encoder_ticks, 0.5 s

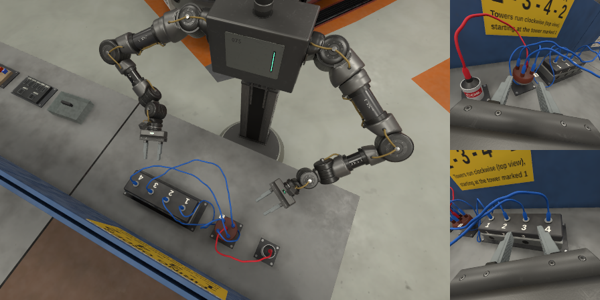R joints 52 65 -104 119 33 -37 63, 536 -321 185, 88 22 -43, 25 -97 0, 50. L joints 58 56 -102 108 18 -14 64, 573 209 191, 72 -61 -34, -65 -76 0, 50. Torso joints 856. Base. Camera 799 177 1191, -37 -18 -91, -36 93 -4
2639,2788,859,3404,2427,1627,2761,50,2703,2684,888,3276,2252,1893,2780,50,856,0,0,2048

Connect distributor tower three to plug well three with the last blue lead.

done
